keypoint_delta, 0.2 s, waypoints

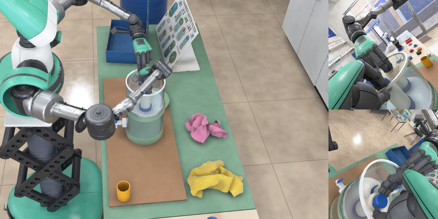R -12 1211 1263, 1 100 1, -46 0 89, 33, tips 15 23 124, 23 71 126, 6 71 126, -10 40 65, -21 39 60. L -39 1209 1385, 13 88 -46, -24 47 85, 0, tips 15 -41 124, 24 -52 126, 6 -53 125, -10 -43 56, -22 -42 51. Base. Camera 1536, 4 72 69, 100 -5 0

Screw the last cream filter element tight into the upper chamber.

R500502500523500515477500485t500499500i500500500m500500500r500500500l500500500 L500500501501502503503498495t505465480i495521489m499521486r500500500l501501501 B500500500
